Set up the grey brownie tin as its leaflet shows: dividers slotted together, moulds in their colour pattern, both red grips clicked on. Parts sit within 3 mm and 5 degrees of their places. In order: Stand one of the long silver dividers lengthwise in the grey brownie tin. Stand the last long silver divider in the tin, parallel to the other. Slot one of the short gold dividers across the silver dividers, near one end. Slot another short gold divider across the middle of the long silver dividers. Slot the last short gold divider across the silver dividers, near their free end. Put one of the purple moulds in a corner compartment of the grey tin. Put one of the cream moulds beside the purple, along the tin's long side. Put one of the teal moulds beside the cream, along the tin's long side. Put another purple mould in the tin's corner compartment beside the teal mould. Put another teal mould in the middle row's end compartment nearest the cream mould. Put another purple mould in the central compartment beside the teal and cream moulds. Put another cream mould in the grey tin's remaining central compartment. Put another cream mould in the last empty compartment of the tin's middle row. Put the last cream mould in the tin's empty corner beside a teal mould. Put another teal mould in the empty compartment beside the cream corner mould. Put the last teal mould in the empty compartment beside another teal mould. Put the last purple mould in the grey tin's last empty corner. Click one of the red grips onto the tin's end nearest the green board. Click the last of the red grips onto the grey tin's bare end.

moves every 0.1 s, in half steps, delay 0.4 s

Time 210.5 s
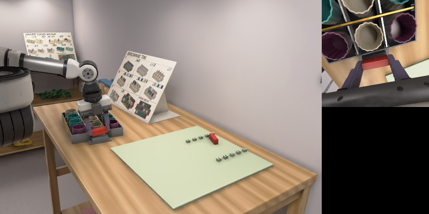C519 R446610484508600506589490544056e357538451

R500510498
R500516498
R500518498
R500518498
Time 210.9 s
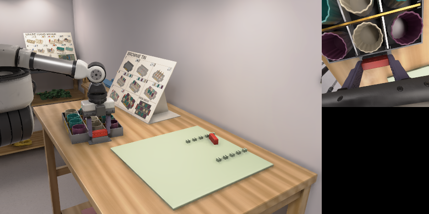C519 R446612484499600502590500544056e362536455

hold
hold
R500508500
R500500500500500500500
R500498500
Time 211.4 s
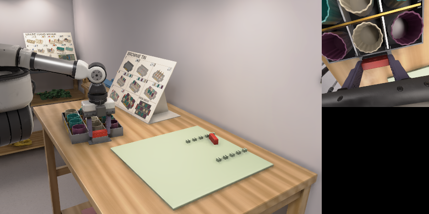C519 R446612484499600502590500544056e362536455

hold
hold
R500498500500500500510
R500500500
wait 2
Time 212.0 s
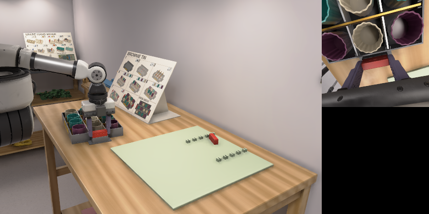C519 R446612484499600501590500544056e362536455

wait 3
R500478500
R504454500500502500500
R520432502500510498500
R538428501500518498500
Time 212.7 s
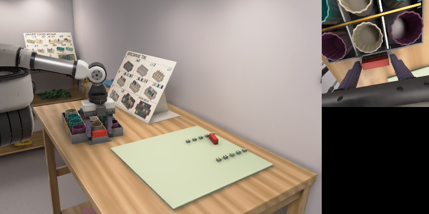C519 R446612484499600502590500544066e362536455

R561448503500528498500
R573476503502536498500
R581494502502538496500
R581498502502538496500
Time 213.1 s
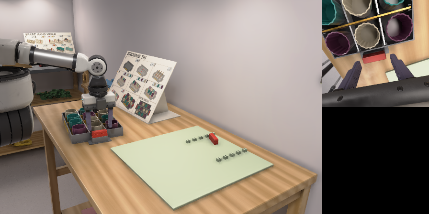C519 R448602484500600502592499540066e365531455

R581500502502538496500
R581500502503538496500
R579500502503538496500
R579500502503538496500
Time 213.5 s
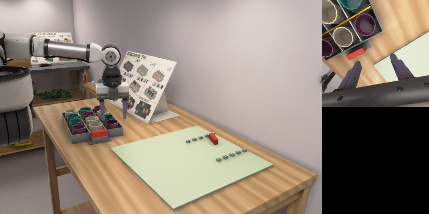C519 R464596484503600502599497516066e377532463

R581500502503538496500
R581500502503538496500
R581500504505538495500
R579500504505538495500
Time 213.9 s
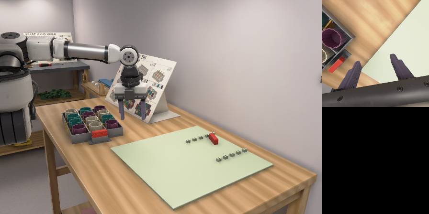C519 R481596485506600502599494487066e390535469

R579500502506540497500
R581500502506538497500
R581498502505538495500
R579498502505538495500
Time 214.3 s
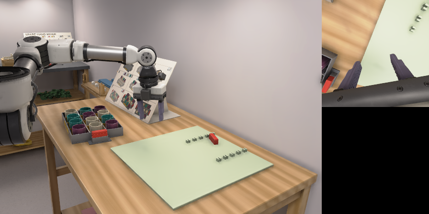C519 R498596486510599503591492460066e405538474

R579498502507538495500
R581500502508538497500
R581500502508538497500
R581500502507538495500
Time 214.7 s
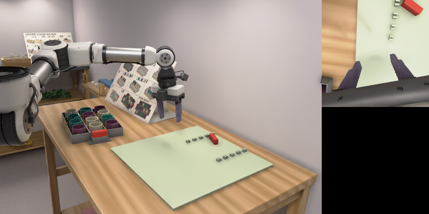C519 R515596486513599503576492435066e420540475

R579500502507538495500
R579500504508536497500
R579506504508536497500
R575514503508534497500
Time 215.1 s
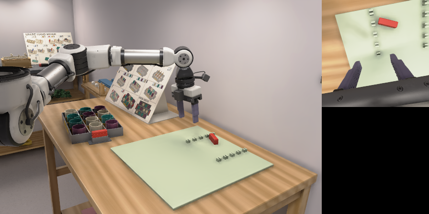C519 R532596487516599504554494416066e436543473

R555526501508526497500
R530530500506514497500
R512522501502506498500
hold
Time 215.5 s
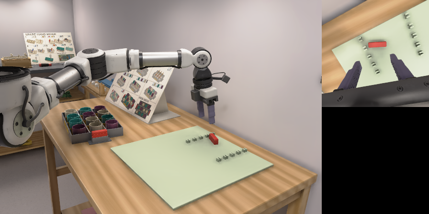C519 R549597487519598503529498404066e451546469

R500500500
hold
hold
hold
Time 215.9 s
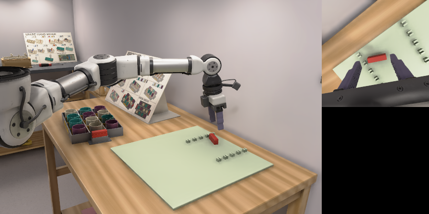C519 R555602487520598504520500402066e455549468

R500500500498492500500
R500500500496484500496
R498500500494474503500
R498500500492466503493
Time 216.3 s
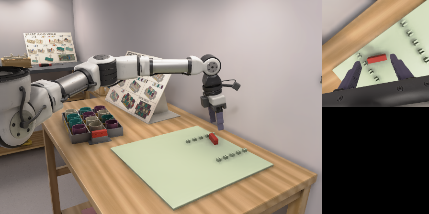C519 R555602487521598504520500402066e455549468

R498500498492462503500
R498500500493462505500
R498500500493462505497
R498502500494460503493
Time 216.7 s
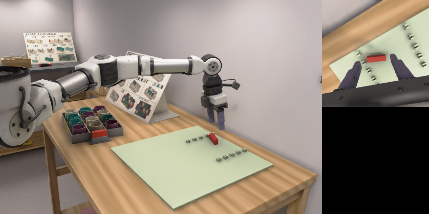C519 R555602487519598503537496407066e456549467

R498502498494460503500
R498500498495462505497
R498500498495462505500
R498500500495462505497
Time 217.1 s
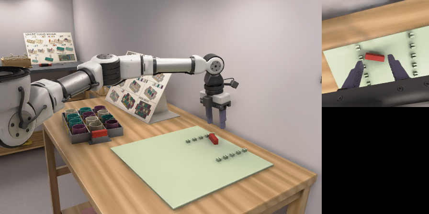C519 R554602487515599503562493422052e458548466

R498500500494462503500
R498500498494462503497
R498500498497460504500
R498500500497460504497
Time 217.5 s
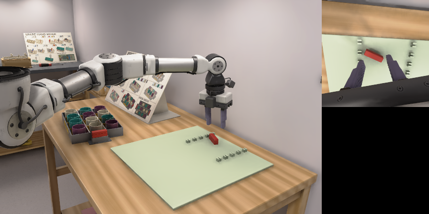C519 R554602487510599502582493443046e460547465

R498500500497462504500
R498500500497462504497
R498500498497462504500
R498500500498462504497
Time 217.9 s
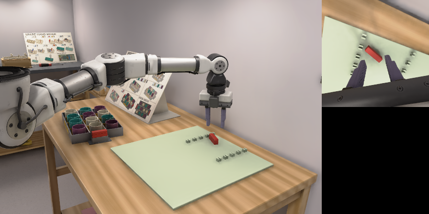C519 R554602487507600502595494469040e462547464

R498500500498462504500
R498500498498464504500
R498500498498472504500
R500500500498482502500
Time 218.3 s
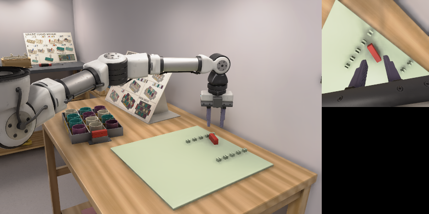C519 R553602487503600501600497497034e464547462

R500502500500490502500
hold
R500500500500500500500
hold
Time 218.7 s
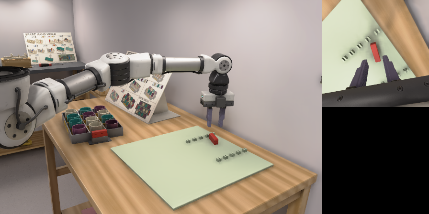C519 R553602487500600500598500518034e466546461

R500502500
R500518498
R502536496
R502550496
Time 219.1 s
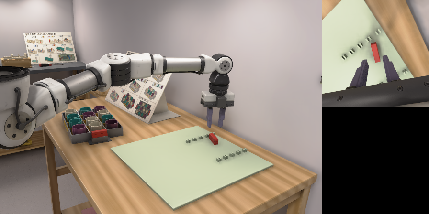C519 R553602487500600500598500520034e466546461

R502554496
R500546498
R500532500500500500475
R500518500
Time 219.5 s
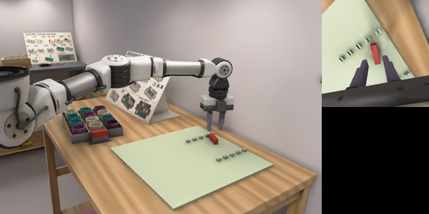C519 R553609486500600500598500520034e466549461

R500508500
hold
hold
hold
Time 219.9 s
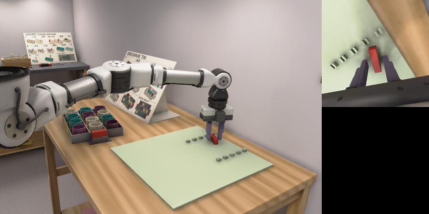C519 R553617486500600500598500519034e466553462

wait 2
R502478500
R502456500
R500436500
R496430500
